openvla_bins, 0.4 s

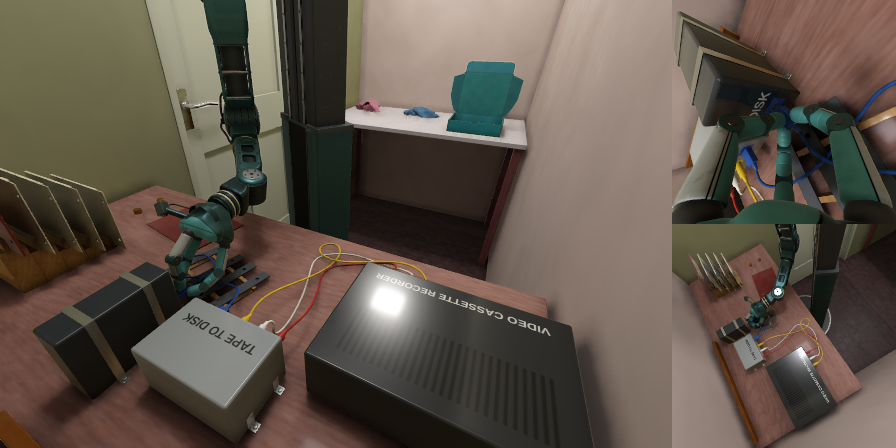R -279 114 556, -32 93 -19, 28 29 92, 11, tips 0 -7 147, 15 9 151, -14 8 151. Base. Camera 438, 1 -85 -52

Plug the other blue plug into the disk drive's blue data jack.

127 128 126 123 126 130 0 128 128 128 128 128 128 128 128 128 128 128 128
